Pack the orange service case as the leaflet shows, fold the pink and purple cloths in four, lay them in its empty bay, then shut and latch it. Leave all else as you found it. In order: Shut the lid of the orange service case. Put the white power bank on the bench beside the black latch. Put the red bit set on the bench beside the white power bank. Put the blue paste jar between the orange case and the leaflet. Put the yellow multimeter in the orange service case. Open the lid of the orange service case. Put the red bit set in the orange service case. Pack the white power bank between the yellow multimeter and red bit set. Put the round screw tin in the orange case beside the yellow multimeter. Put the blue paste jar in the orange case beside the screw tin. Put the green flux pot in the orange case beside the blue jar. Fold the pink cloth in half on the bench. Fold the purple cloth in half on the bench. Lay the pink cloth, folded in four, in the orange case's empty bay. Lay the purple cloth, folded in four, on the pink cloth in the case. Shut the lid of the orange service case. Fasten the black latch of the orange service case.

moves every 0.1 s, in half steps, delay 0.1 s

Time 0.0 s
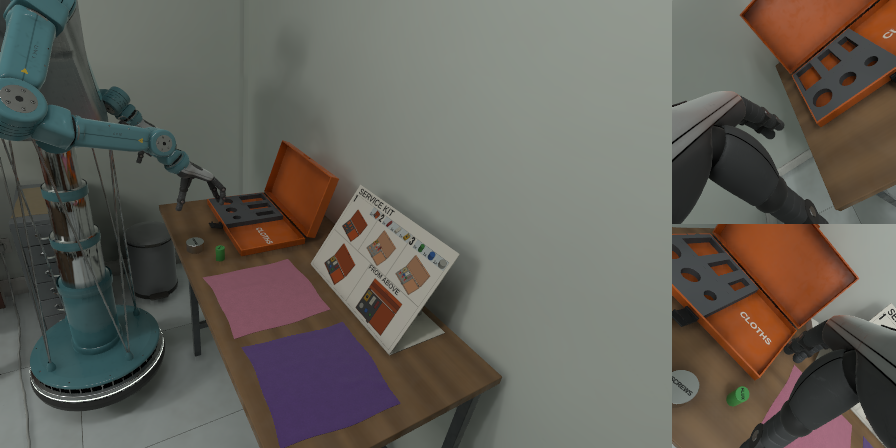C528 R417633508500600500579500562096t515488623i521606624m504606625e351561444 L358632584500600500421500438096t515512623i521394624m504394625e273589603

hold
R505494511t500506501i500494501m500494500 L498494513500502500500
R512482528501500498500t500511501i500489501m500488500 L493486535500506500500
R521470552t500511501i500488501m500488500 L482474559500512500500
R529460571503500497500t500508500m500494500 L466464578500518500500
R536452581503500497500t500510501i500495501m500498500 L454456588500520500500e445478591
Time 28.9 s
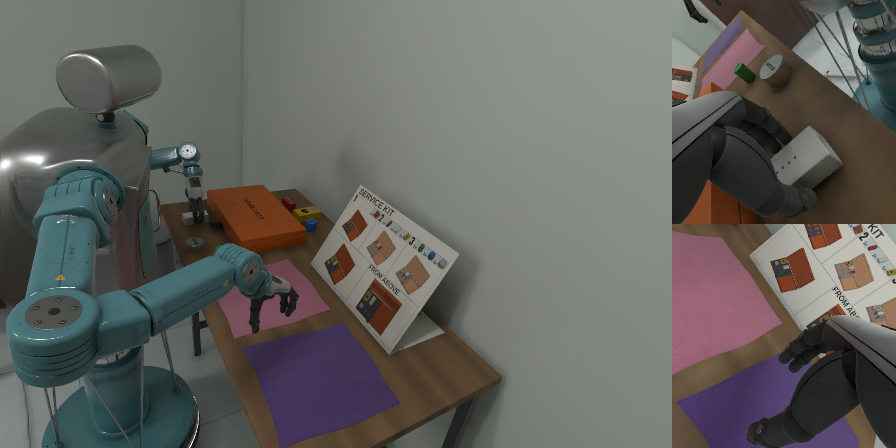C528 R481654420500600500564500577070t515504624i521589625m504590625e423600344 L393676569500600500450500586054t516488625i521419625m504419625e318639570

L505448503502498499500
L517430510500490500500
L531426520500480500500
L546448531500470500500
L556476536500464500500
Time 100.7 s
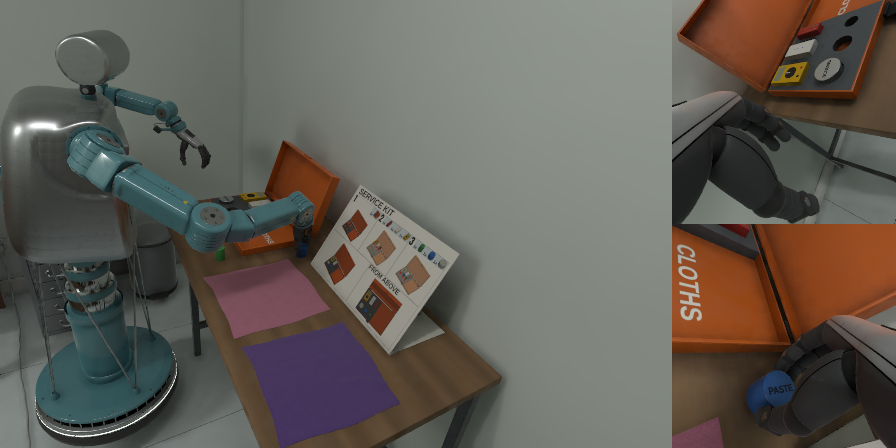C528 R491675532500600500525500597039t515519625i521573625m504573626e438622457 L373654636500600500400500507063t515492625i522415625m504414625e277596646

Rt500504500i500495500m500495500
Rt500505499i500497499m500498499
Rt501518496i500490497m500495498
Rt502530491i499483495m500491497
R500488500t503532489i499480494m500489496
R500466500t503532489i499479493m500488496
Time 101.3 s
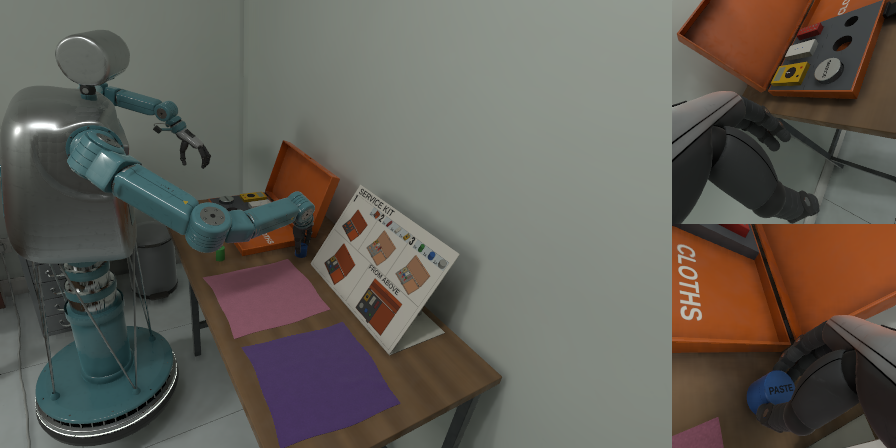C528 R491675532500600500525500597033t515522624i521570625m504570625e438622457 L373654636500600500400500507063t515492625i522415625m504414625e277596646

R495442505e509472489
R487422512
R466428526i499478493
R442454546
R426482561
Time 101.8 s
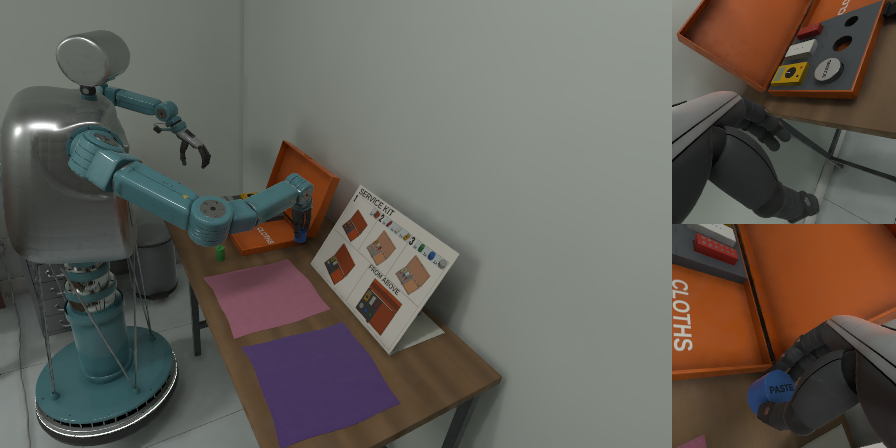C528 R488660535500600500525500597032t515523624i521570625m504570625e440616455 L373654636500600500400500507063t515492625i522415625m504414625e277596646

R421496564
R419500565
R421500564
R421500564
R421500564
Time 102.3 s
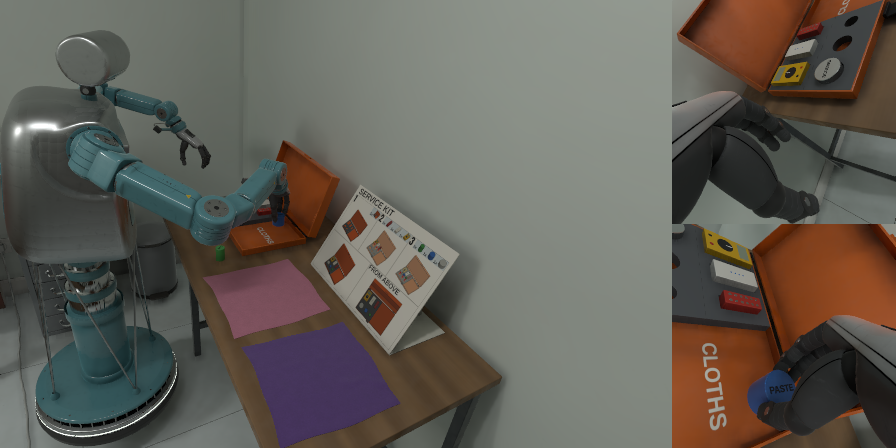C528 R467657551500600500525500597032t515523624i521570625m504570625e440619460 L373654636500600500400500507063t515492625i522415625m504414625e277596646

R421500564e501508548
R419500565
R419498565
R421500564
R421500564
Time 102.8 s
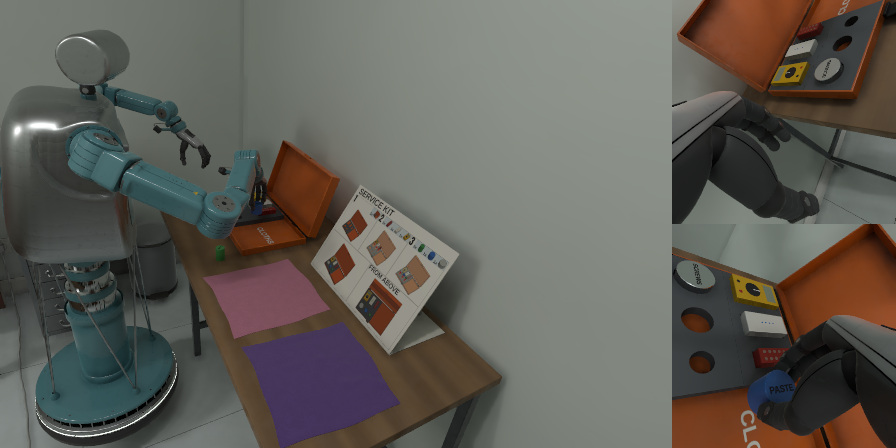C528 R445658568500600500526500597032t515523624i521570625m504570625e440622474 L373654636500600500400500507063t515492625i522415625m504414625e277596646

R421500564
R424506561
R430518555
R447530540
R473538520
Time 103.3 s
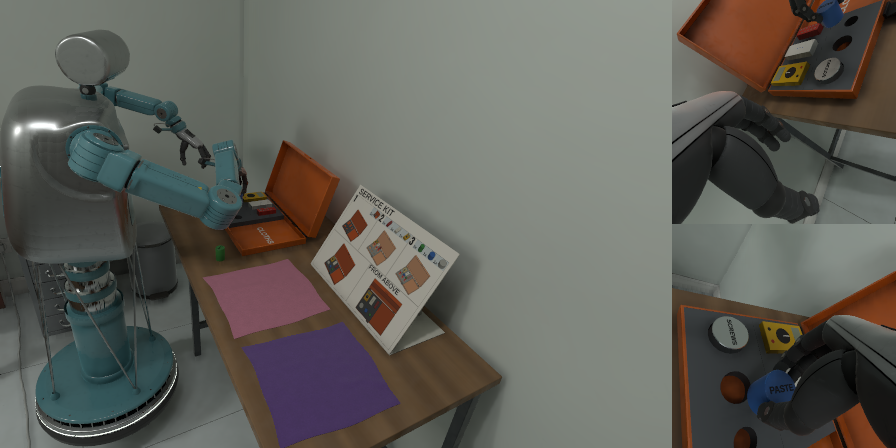C528 R425659585500600500525500597032t515523624i521570625m504570625e435626492 L373654636500600500400500507063t515492625i522415625m504414625e277596646

R493534506
R500520500e499504496
R500506500
hold
hold
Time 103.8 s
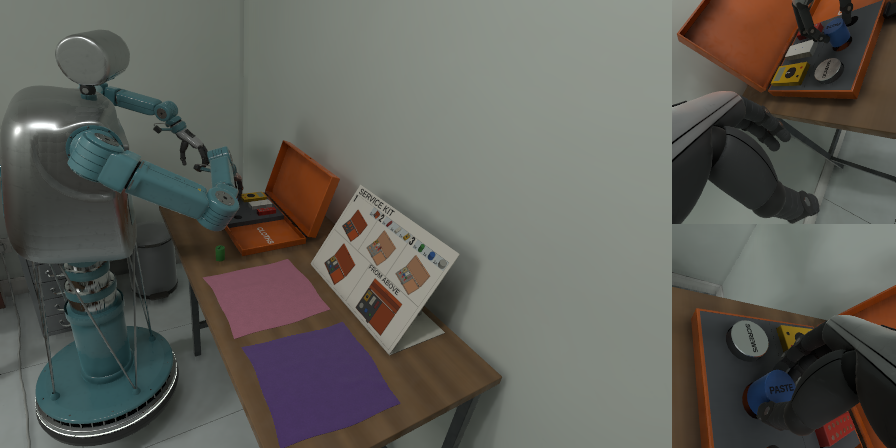C528 R421666588500600500525500597032t515523624i521570625m504570625e433629494 L373654636500600500400500507063t515492625i522415625m504414625e277596646

R502508501
R503514503500498500500
R501518502
R500520500
R500522500
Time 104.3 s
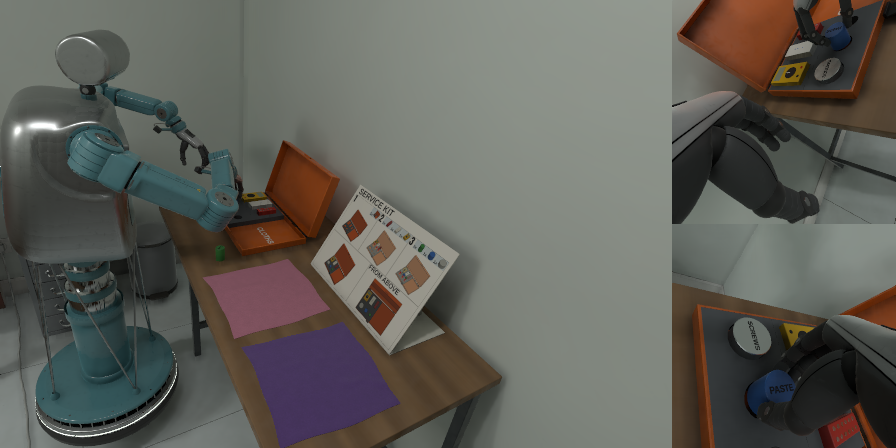C528 R422669588500600500525500597032t515523624i521570625m504570625e433630494 L373654636500600500400500507063t515492625i522415625m504414625e277596646

R500520500
R500512500
hold
hold
R500502500t502524493i499484496m501491497 L502504514500498500500t500497500i500503500m500503500
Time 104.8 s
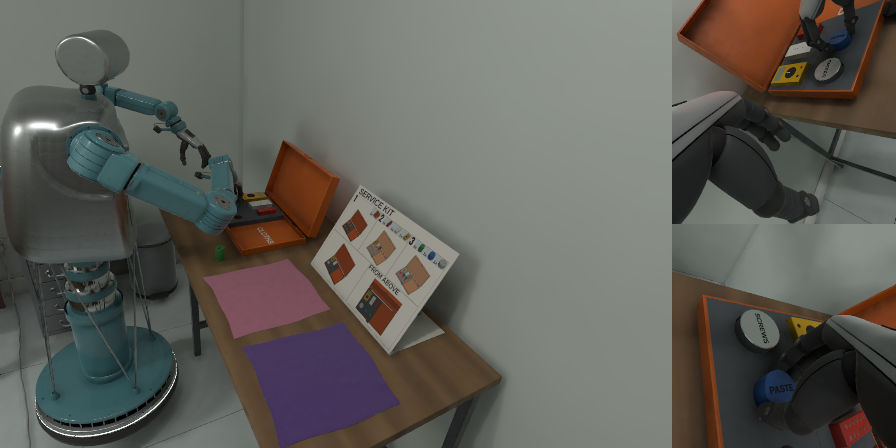C528 R422673588500600500524500597032t515523624i521570625m504570625e432632493 L373654636500600500400500507063t515492625i522415625m504414625e277596646

R500504500t500508498i500494499m500497499 L506510529500494500500t500495500i500505500m500505500
Rt500499500i500501500m500501500 L509516545500492500500
Rt500499500i500501500 L510520556500490500500m500501500
Rt500499500i500502500m500502500 L510518549500490500500t501488499i499508499m501504499
Rt500499500i500502500m500502500 L507512533t500499500i500502500m500501500
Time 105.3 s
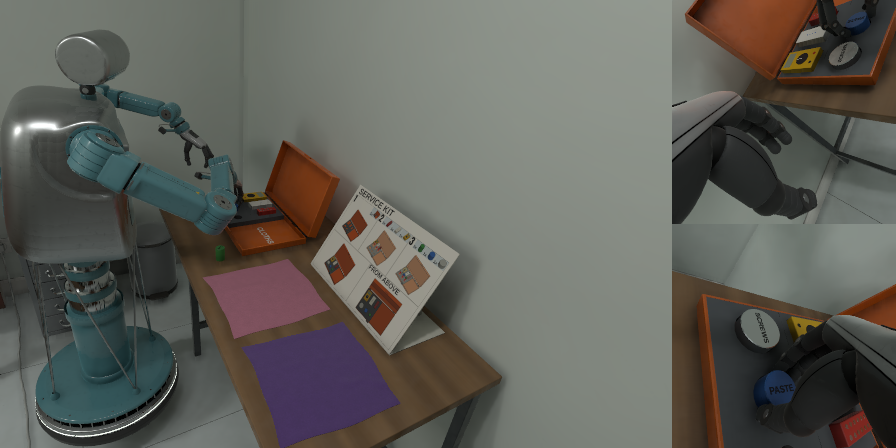C528 R422673588500600500525500597036t515520624i521571625m504571625e431632493 L374657644500600500400500502054t515488625i522419625m504419625e279599646

R500500500t500495500i500506500m500506500 L505504517502496499500i500499500
R500496500t500493500i500508500m500507500
R500476500t500496500i500507500 L500500500500500500500i500498500
R503452495i500502500m500502500
R510436476500502500500i500499500
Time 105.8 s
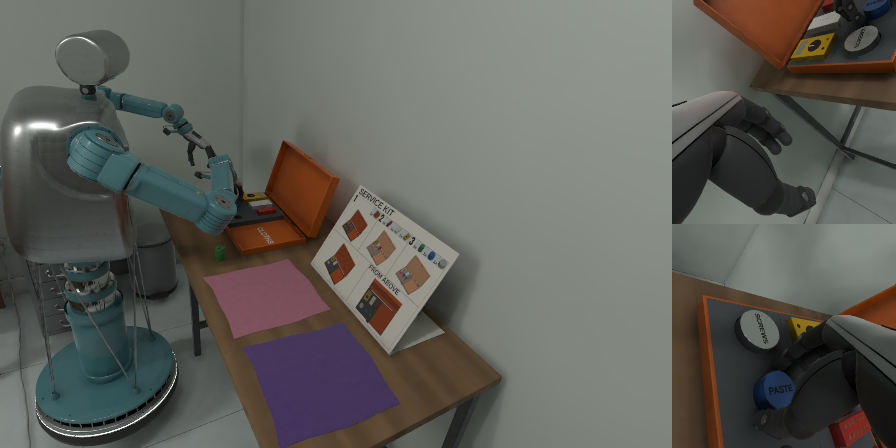C528 R422671588500600500524500597049t515515624i521579625m504578625e432631494 L375658649500600500400500498051t515486625i521420625m504420625e280601646

R517432451500504500500 L500500500
R527452426500504500500
R532478408500504500500e522484410
R534492401500506500500e517486399
R536494400498506501500
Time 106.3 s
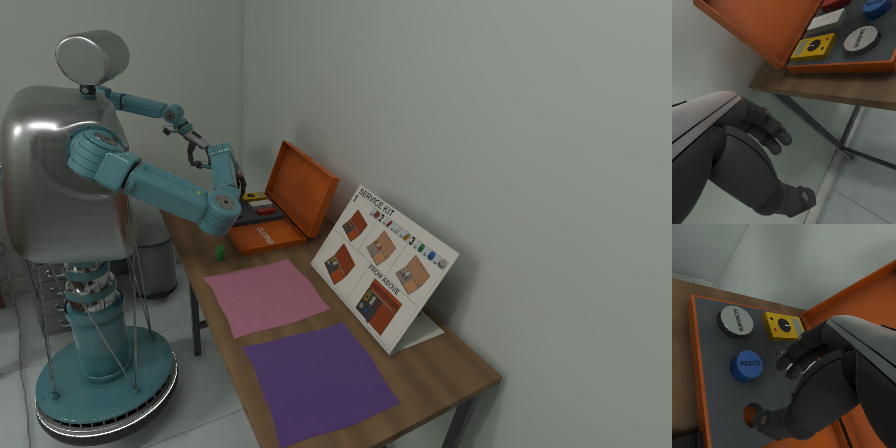C528 R427658573500600501527499596049t515515624i521578625m504579625e438626480 L375658649500600500400500499052t515487625i521420625m504420625e280601646

R534496401498506501500
R534496401498506501500
R534494401500506500500
R537494402500506500500
R537496402498506501500
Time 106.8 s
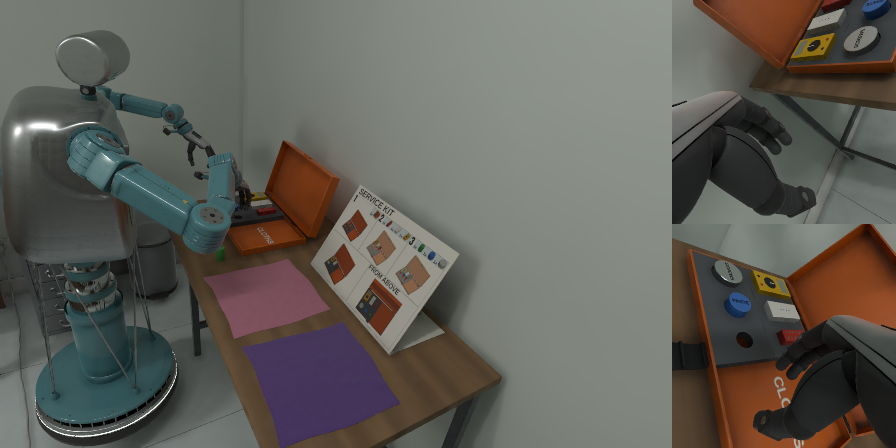C528 R436656547500600501533499594049t515515624i521578625m504579625e437621452 L375658649500600500400500499052t515487625i521420625m504420625e280601646

R535494403498506501500
R534494401
R534494401500504500500
R537496402500506500500
R534496407500506500500
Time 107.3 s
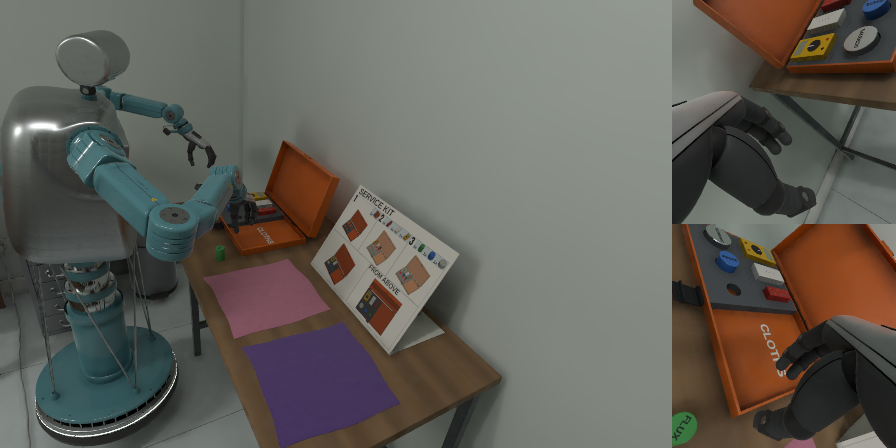C528 R446655520501600500537499593049t515515624i521578625m504579625e426608425 L375658649500600500400500499052t515487625i521420625m504420625e280601646

R528496423498506501500
R520496445
R511498472
R504500491
hold
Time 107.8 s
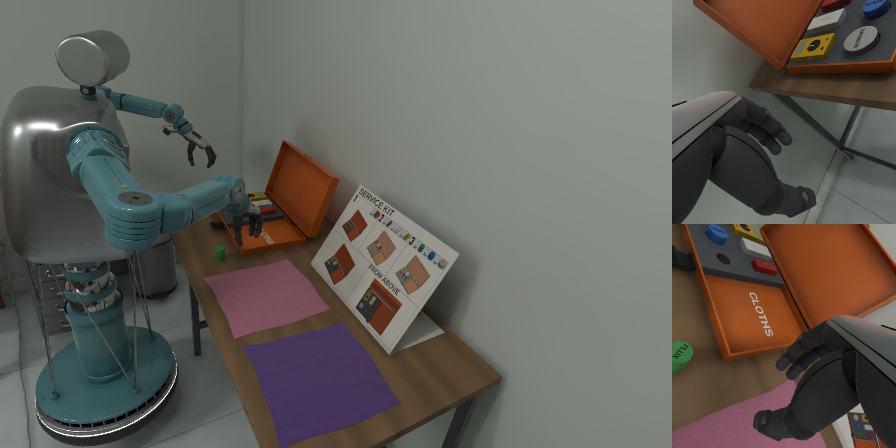C528 R452654503501600500541500591049t515515624i521578625m504579625e416596414 L375658649500600500400500499052t515487625i521420625m504420625e280601646

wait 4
R498500501
hold
hold
hold
B500498500
B499493500
B498486500
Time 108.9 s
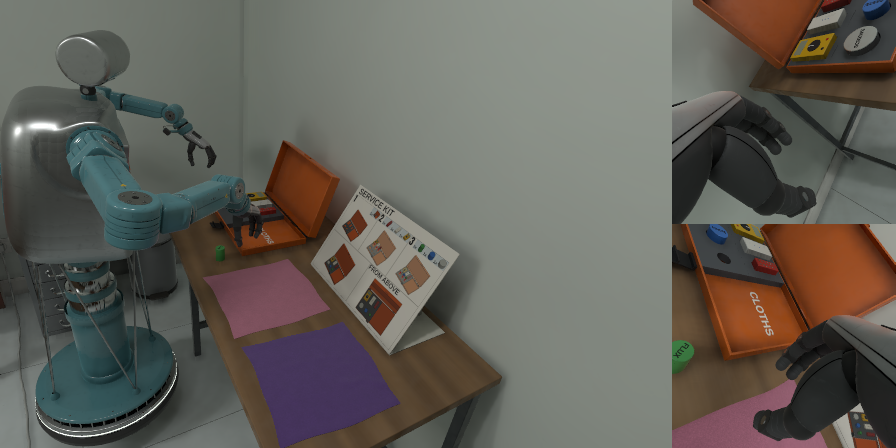C528 R452654502500600500541500591049t515515624i521578625m504579625e417596413 L375658649500600500400500499052t515487625i521420625m504420625e280601646

B497478500
B495470499
B494464499
B494458500
B493453500
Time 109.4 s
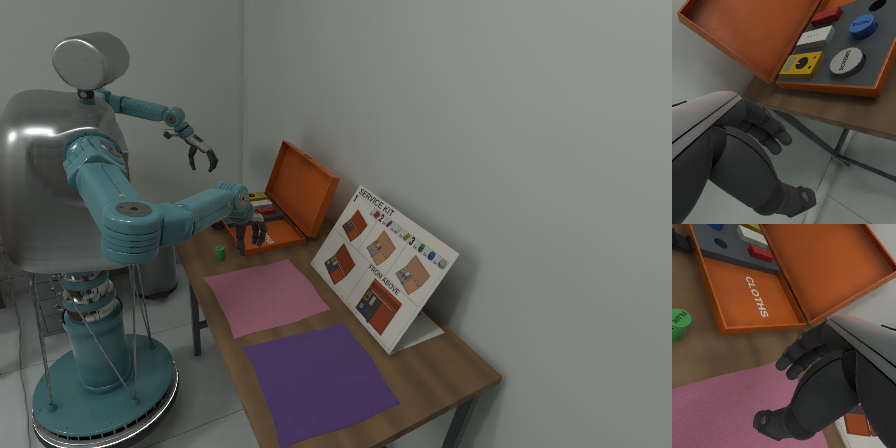C528 R457654489500600500541500591049t515515624i521578625m504579625e421596401 L381658636500600500400500499052t515487625i521420625m504420625e285601634

B492448499
B491443499
B491439500
B490436500
B490433499
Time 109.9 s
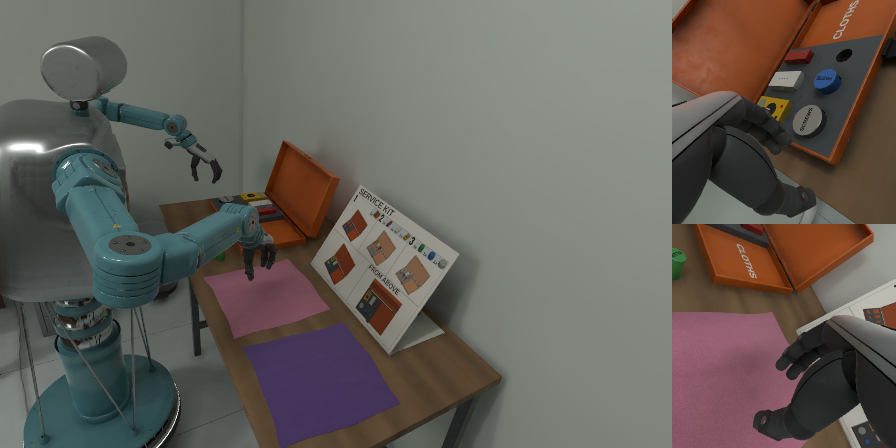C528 R468654461500600500541500591049t515515624i521578625m504579625e433596372 L392658608500600500400500499052t515487625i521420625m504420625e297601606

R500500500 B490432499
B490431499
B489431499
B489432499
B490434499
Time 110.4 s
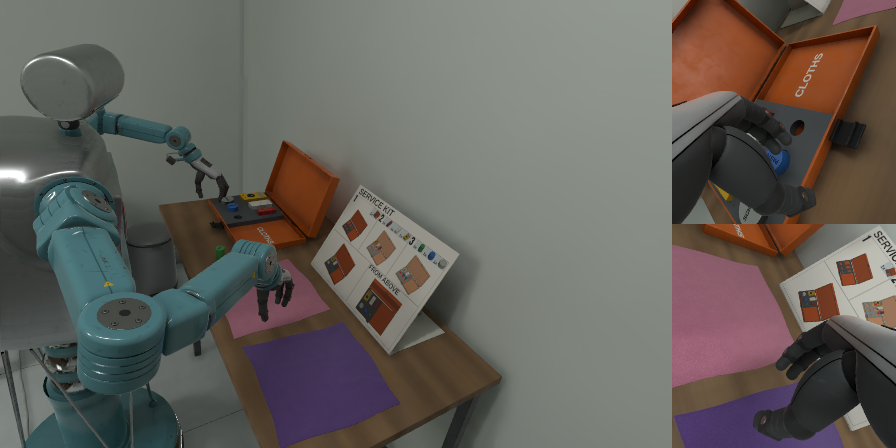C528 R483654425500600500541500591049t515515624i521578625m504579625e447596336 L407658572500600500400500499052t515487625i521420625m504420625e312601570

B491437500
B491440500
B491443499
B492448499
B493453500
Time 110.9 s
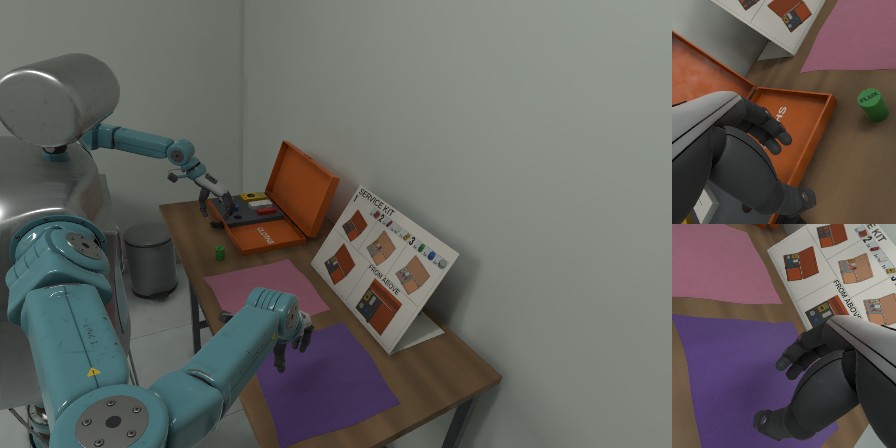C528 R495654391500600500542500591049t515515624i521578625m504579625e459596303 L420658538500600500400500500052t515487625i521420625m504420625e325601537

B494459500
B495465499
B496472499
B497479500
B498486500
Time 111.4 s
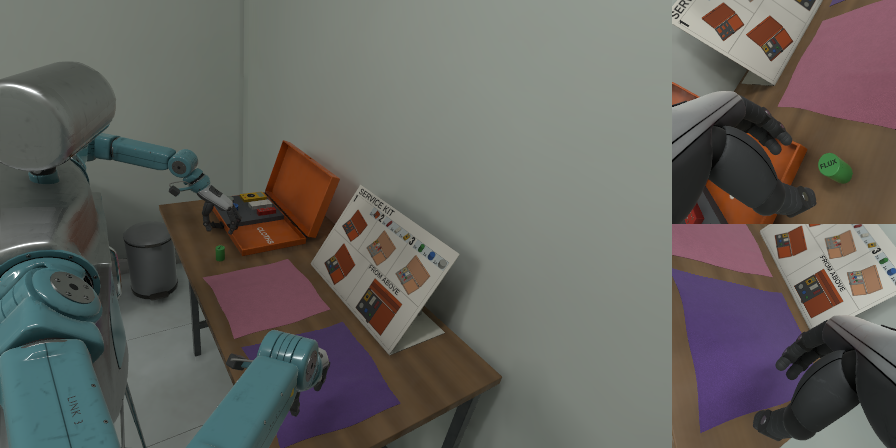C528 R504654370500600500542500591049t515515624i521578625m504579625e467596282 L429658518500600500400500500052t515487625i521420625m504420625e333601517

hold
hold
hold
hold
hold
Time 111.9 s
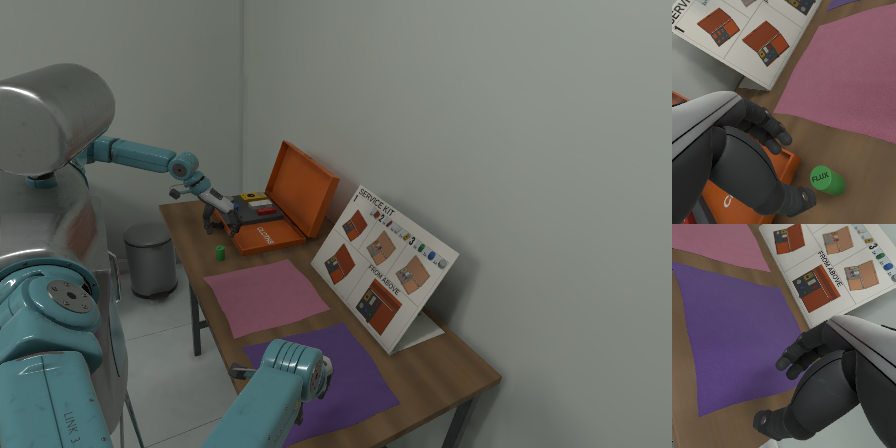C528 R505654368500600500542500591049t515515624i521578625m504579625e469596279 L430659515500600500400500500052t515487625i521420625m504420625e335601513

hold
hold
L497518497t500499500
L496538493500498500500t500493499i500504500m500502499
L496554493t500497500i500502500m500502500
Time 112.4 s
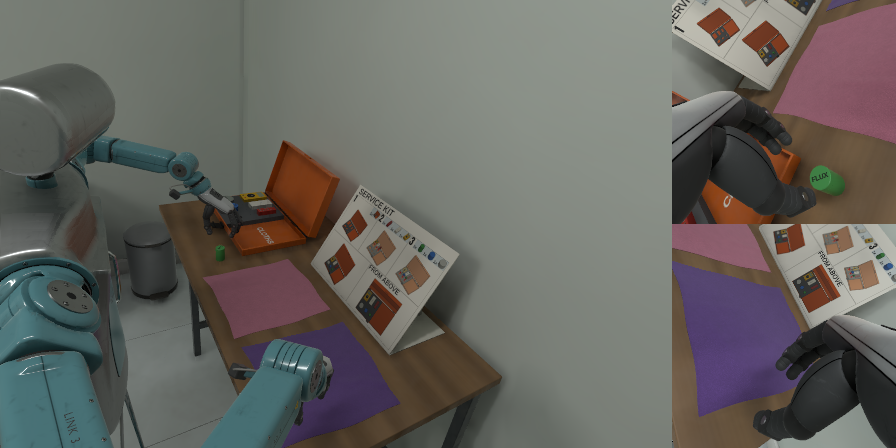C528 R505654367500600500542500591049t515515624i521578625m504579625e469596279 L430660514500600500400500500052t515487625i521420625m504420625e335601513

L496560495t500493499i500504500m500503500
L497554497t500501500i500501500m500501500
L500540500i500500501
L500522500i500499500
hold
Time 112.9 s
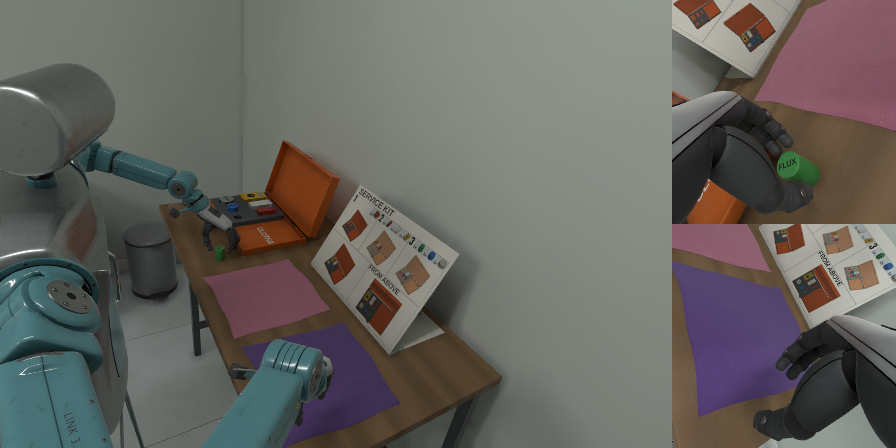C528 R505654367500600500542500591049t515515624i521578625m504579625e469596279 L429673513500600500400500499044t515482624i521423625m504423625e335606513

hold
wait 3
L499500502
hold
hold
hold
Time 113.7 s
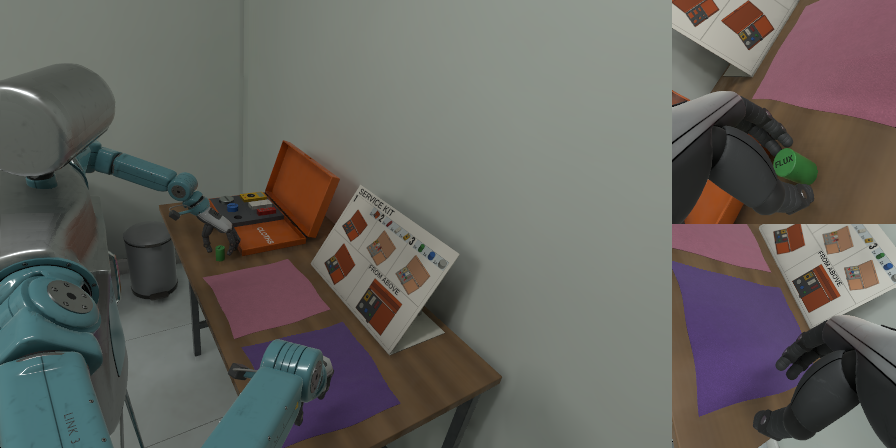C528 R505654367500600500542500591049t515515624i521578625m504579625e469596279 L429674513500600500400500499046t515483624i521423625m504422625e335606513

Lt500495500i500505500m500504500
hold
Li500505500m500504500
Lt500496500i500505500m500504500
Li500505500m500504500
Lt500497500i500505500m500504500
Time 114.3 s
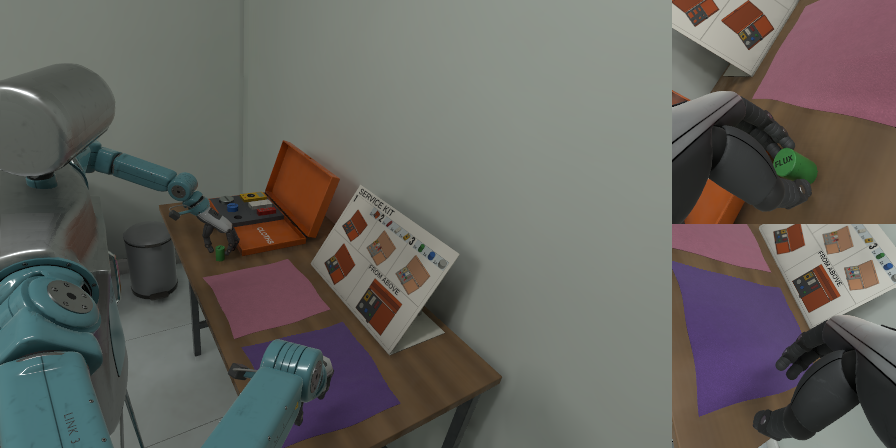C528 R505654367500600500542500591049t515515624i521578625m504579625e469596279 L429674513500600500400500499034t515478624i521430625m504428625e335606513

Lt500496500i500505500m500504500
Li500505500m500504500
Lt500496500i500505500m500504500
Lt500501500i499500500m500504500
Li500499500m500504500
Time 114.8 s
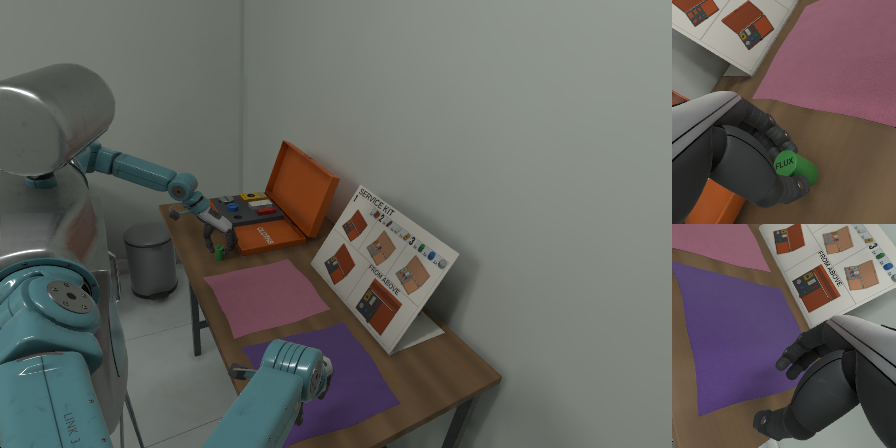C528 R505654367500600500542500591049t515515624i521578625m504579625e469596279 L429674513500600500400500499024t515474625i521436626m504434625e335606513

Lm500504501
Lm500504500
Lt500494499i500505499m500501499
L500500500t501483496i499511497m500503498
Lt501480495i499512496m501504498
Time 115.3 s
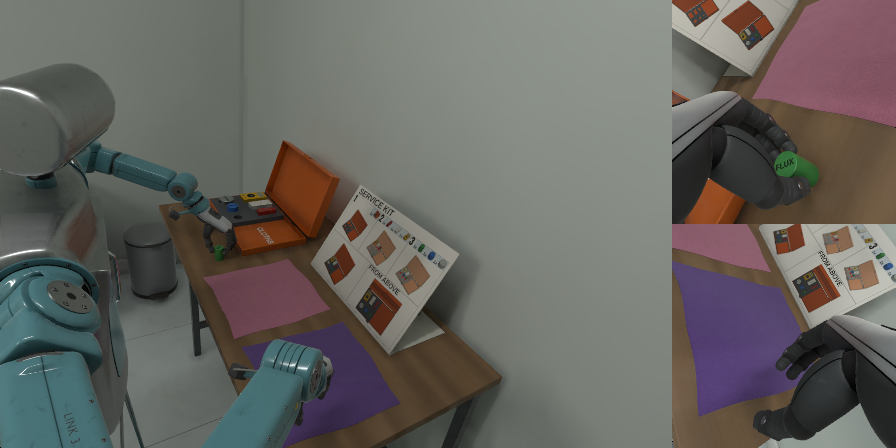C528 R505654367500600500542500591049t515515624i521578625m504579625e469596279 L429674513500600500400500499023t515475624i521437625m504438625e335606513

L500488500t502479494i499513496m501506498
L500464500t502479493i499514495m501507497
L500438508
L500420523
L502428549i500514495
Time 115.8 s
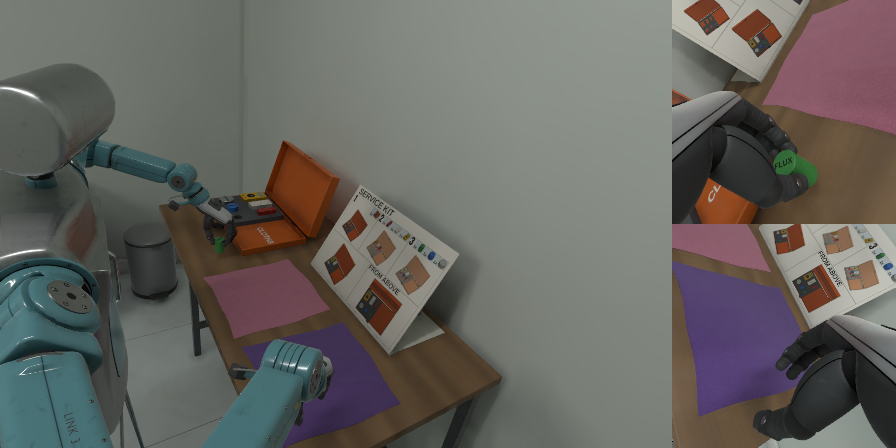C528 R505654367500600500542500591049t515515624i521578625m504579625e469596279 L429665515500600500400500499020t515472624i521437625m504437625e335603513

L502458580
L501486599
L502498608t502477492i499516494m500509496
L502500608t503473491i498517493m500510496
L502500608t503471489i498519492m500511495
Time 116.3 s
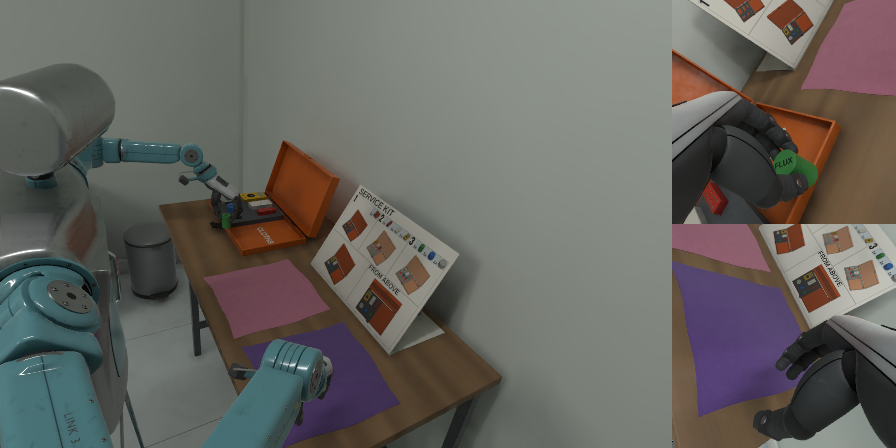C528 R505654367500600500542500591049t515515624i521578625m504579625e469596279 L429657538500600499400500499020t515472624i522438625m504437625e338604514

L502500608
L502500610502498501500m501510496
L500506604
L501516591
L502526572
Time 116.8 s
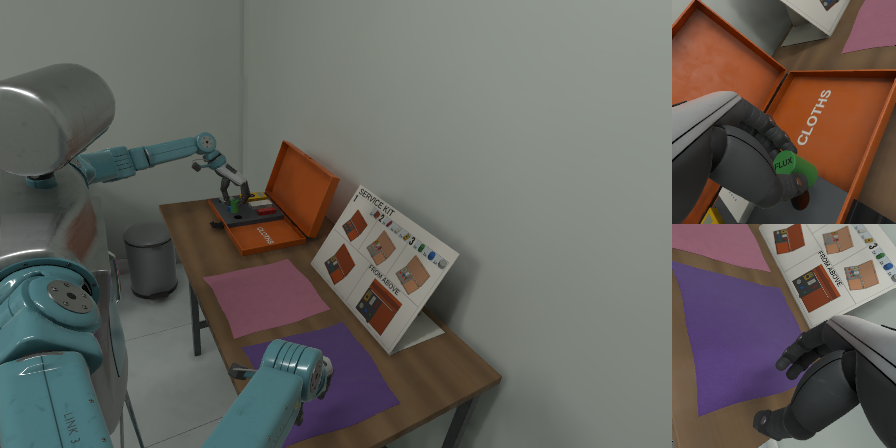C528 R505654367500600500542500591049t515515624i521578625m504579625e469596279 L430658566500600499400500498020t515472624i521438625m504438625e356613516

L501538541502500501500
L499540517
L497526505t503472490i500518493
L499510502t502479493i500513495m500507497
hold
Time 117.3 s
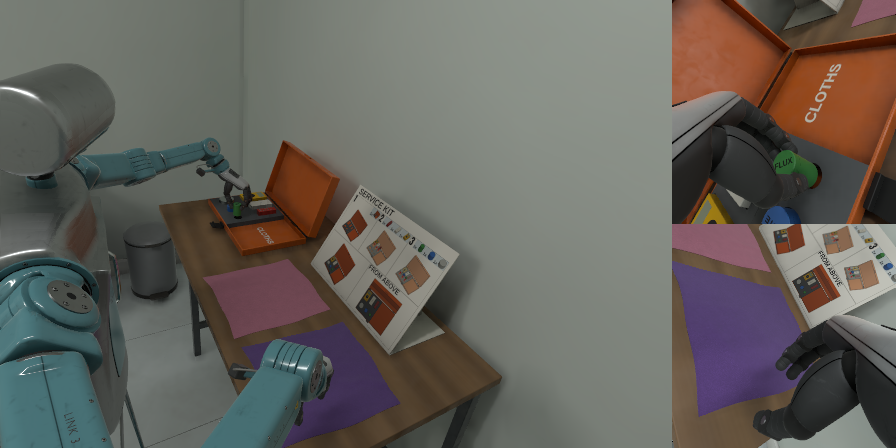C528 R505654367500600500542500591049t515515624i521578625m504579625e469596279 L430665573500600499400500499020t515472624i522438625m504438625e370614516

hold
L502506501t502480494
L505514503500502500500
L504520501
L502522499
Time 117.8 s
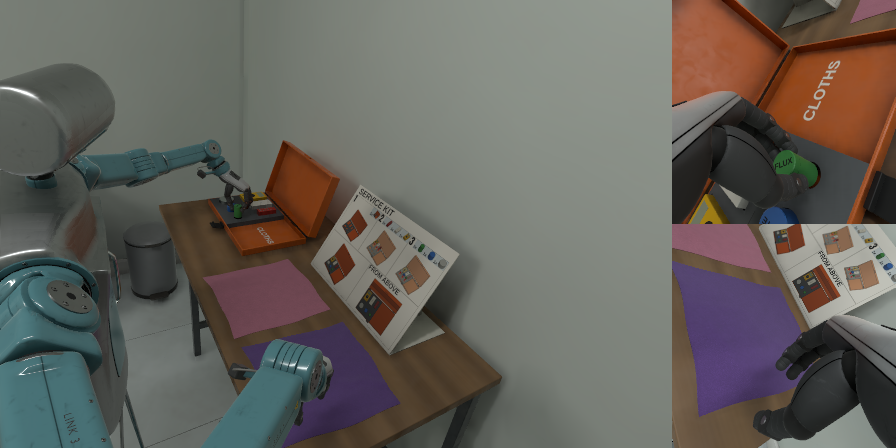C528 R505654367500600500542500591049t515515624i521578625m504579625e469596279 L430668574500600500400500500020t515472624i522438625m504438625e372614516

L500522500
L501520502
L501512502
hold
hold
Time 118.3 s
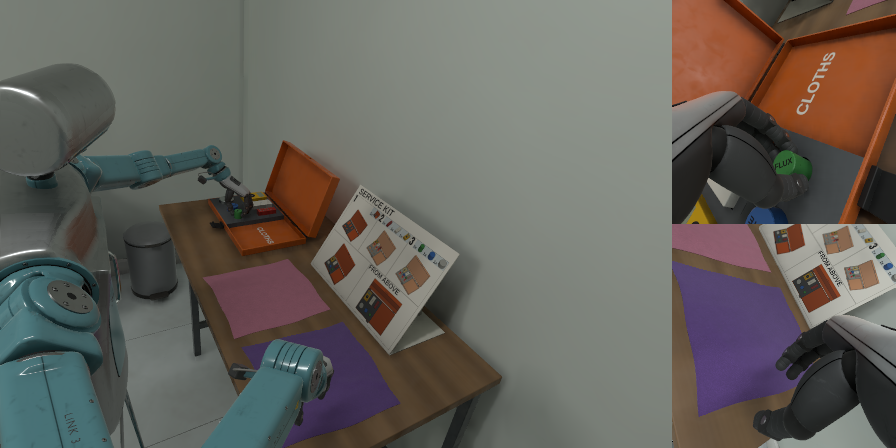C528 R505654367500600500542500591049t515515624i521578625m504579625e469596279 L431672574500600500400500499020t515473624i522438625m504438625e375615515

R493502521500504500500t500503500i500497500m501497500 L500502500t502484496i499510497m500505498
R488506545500510500500t501504500i500498500m501499500 Lt501495499i500503499m500502499
R481510572500514500500t501514498i500491499m500495499 L500502500t500501500i500499500m500499500
R478510590500518500500t500501500i500499500m500499500 Lt500501500i500499500
R477510600500520500500t500510499i500493499m500495499 Lt500501500i500498500m500498500
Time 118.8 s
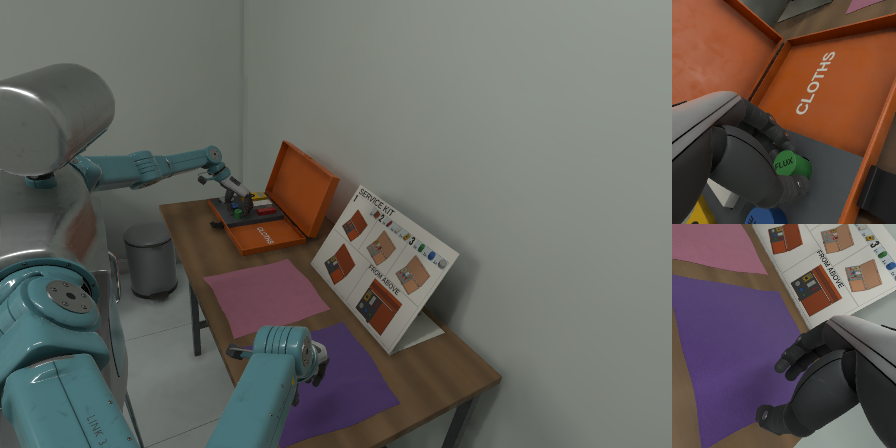C528 R502655378500600500549500587036t516523624i521573625m504575625e474603284 L431672574500600500400500499023t515474624i522436625m504437625e375615515

R475512601500522500500t500496501i500502500m500499500 Lt500502500i500498500m500497500
R473512601500522500500 Lt500505500i500494500m500492500
R472510599502520499500 L500496500t500507500i500492500m500491500
R472512599502520499500e526548620 L500476500t500505500
R474512599499520498500 L501456496t500502500i499496500
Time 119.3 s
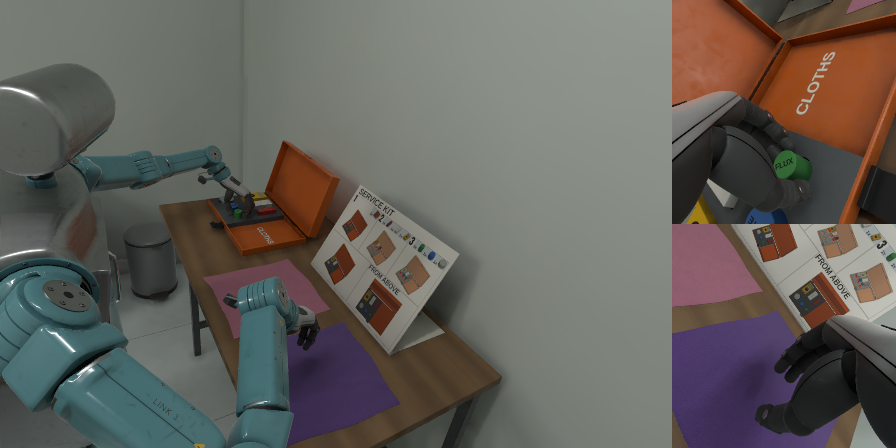C528 R495658405500600500565500576039t515520624i521574625m504574625e487623312 L431672574500600500400500499037t515480624i522429625m504428625e375615515

R474510593499520498500 L507448479500494500500
R477510586500518500500 L515448458500490500500e426500504
R477510588502518499500 L521462434500488500500e420498502
R475510594502518499500 L528484415500484500500
R474514599500520500500 L533502403498482499500
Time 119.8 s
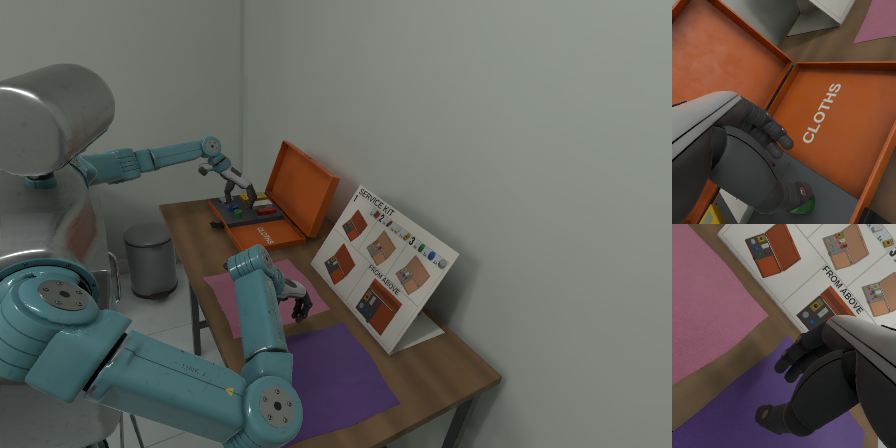C528 R489661430500600500578500563039t515520624i521574625m504574625e488631342 L434660563499600501400499492040t515481624i521426625m504426625e360614516

R474512599500520500500e471500608 L534506399498482499500
R476510584502516499500 L534506399498480499500
R483506563502512499500 L534506401499480498500
R492504538502508499500 L534506401499480498500
R498502515 L534506401498480499500
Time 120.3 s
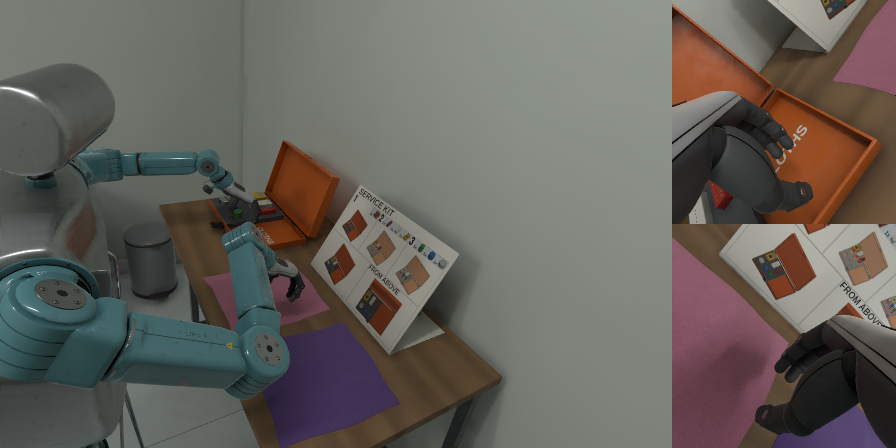C528 R483664452500600500586500551039t515520624i521574625m504574625e481632368 L443662537500600501403500474040t515481624i521426625m504426625e349614515

L534506401498480499500
R499500498 L535506403498480501500
L533508403498482501500
L533506405500482500500
L529504419500482500500
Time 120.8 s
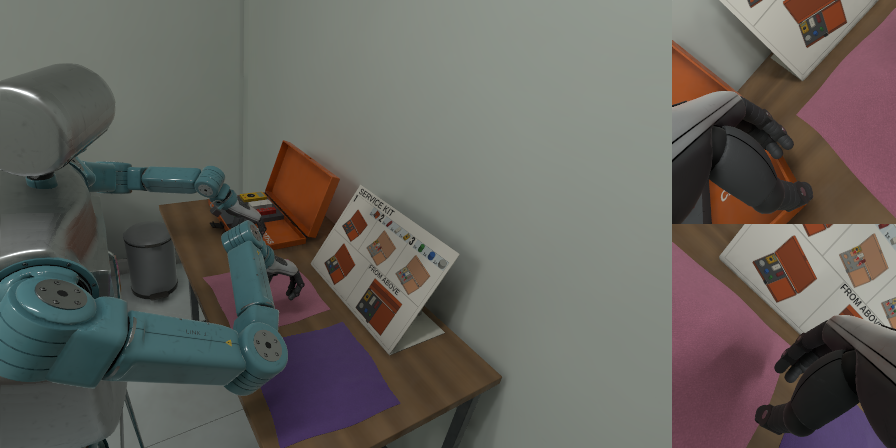C528 R483664452500600500587500550039t515520624i521574625m504574625e480632370 L452663511500600500410500457040t515481624i521426625m504426625e356622513

L522504438500486500500
L512502463
L504502484500498500500
hold
hold
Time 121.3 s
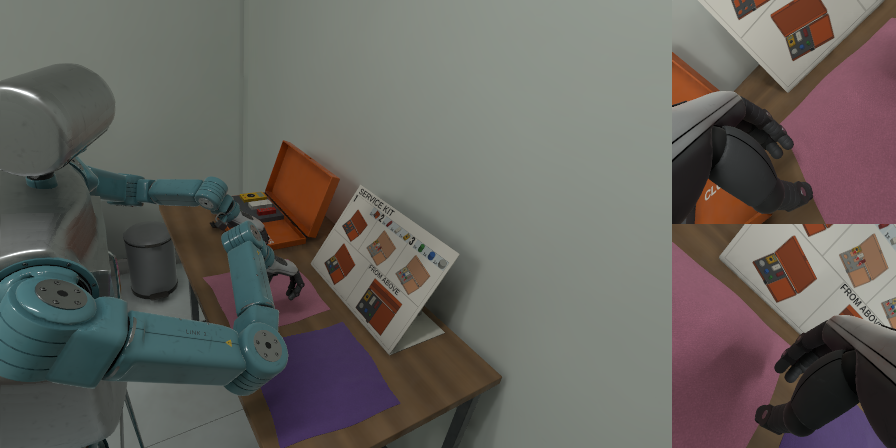C528 R483664452500600500586500550039t515520624i521574625m504574625e480632370 L455664499500600500414500450040t515481624i521426625m504426625e365629510

L501500502
hold
R502506501 L501504502
R507524502 L504524501
R511546503 L511548501
R513564502 L513564502
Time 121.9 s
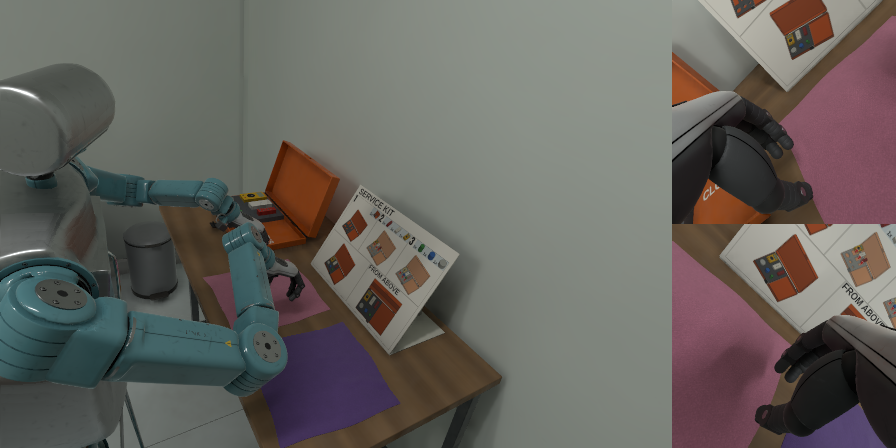C528 R483666453500600500586500550039t515520624i521574625m504574625e479633370 L456666500500600500414500450040t515481624i521426625m504426625e365630509

R511568503 L511568503
R507550502 L505550503
R502528501 L502528499
R500512500e502498499 L500512500
hold
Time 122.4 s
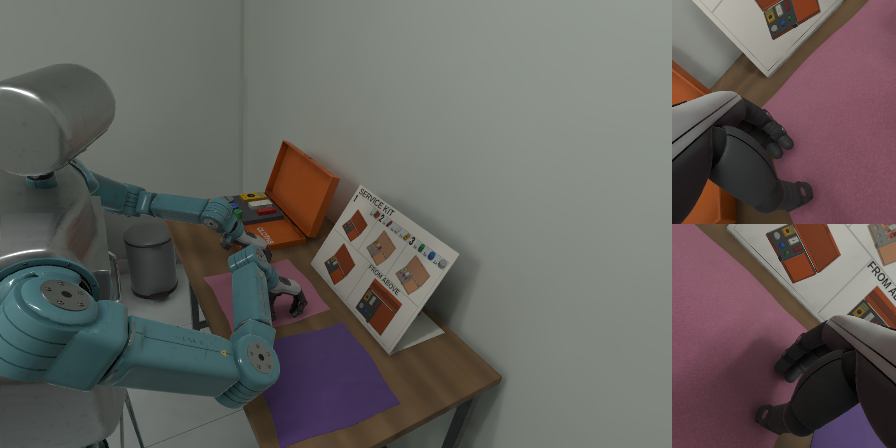C528 R486679453500600500586500550039t515520624i521574625m504574625e477638368 L458680500500600500413500450040t515481624i521426625m504426625e366635506

Rt500499500
Rm500501500 Li500499501m501499501
Rt500503500i500498500m500498500 Lt500496501i500502501m501502501
Rt500504500i500496500m500496500 Lt500495500i500504500m500504500
Lt500494500i500505500m500505500
Rt500505500i500496500m500496500 Lt500494500i500506500m500505500
